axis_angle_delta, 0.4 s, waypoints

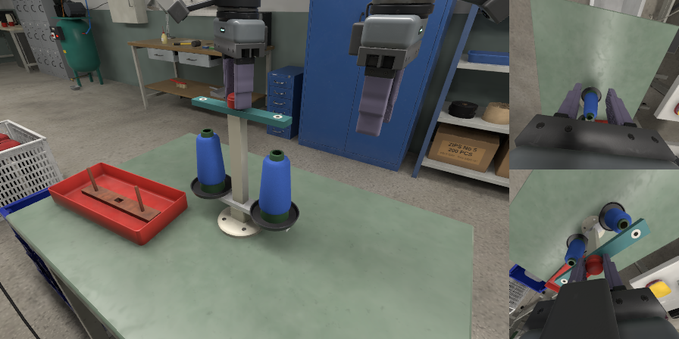R 519 16 1028, 3 -2 -100, 60 80 0, 33. L 545 244 1037, 0 0 -100, 99 -16 0, 46. Base. Camera 929 255 1171, -76 -38 -52, -45 90 -1

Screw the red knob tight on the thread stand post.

right position: -0.1 -0.1 0.0; rotation: 0.00 0.00 -1.00 17.5; gripper: 0.0
